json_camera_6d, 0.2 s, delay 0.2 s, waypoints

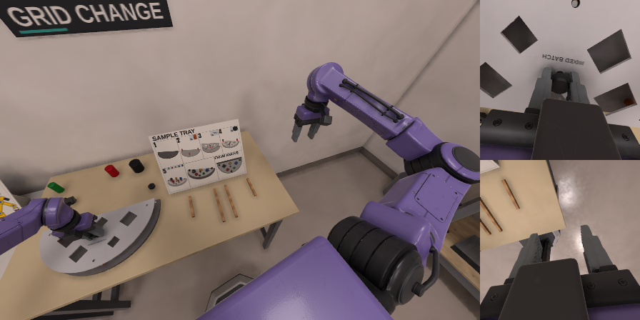R 241 -91 618, 0 66 75, 97 -19 16, 58. L -555 285 619, 0 66 75, -94 27 -23, 25. Base. Camera 733, 0 -66 -75
{"right": {"position": [0.241, -0.091, 0.618], "rotation": [-0.247, -0.728, 0.640, 0.969, -0.186, 0.163], "gripper": 0.058}, "left": {"position": [-0.555, 0.285, 0.619], "rotation": [0.354, 0.704, -0.616, -0.935, 0.266, -0.233], "gripper": 0.025}, "base": [0.000, 0.000, 0.000]}

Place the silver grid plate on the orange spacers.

{"right": {"position": [0.242, -0.090, 0.617], "rotation": [-0.260, -0.726, 0.636, 0.966, -0.190, 0.178], "gripper": 0.058}, "left": {"position": [-0.554, 0.295, 0.627], "rotation": [0.354, 0.700, -0.620, -0.935, 0.268, -0.232], "gripper": 0.015}, "base": [0.000, 0.000, 0.000]}
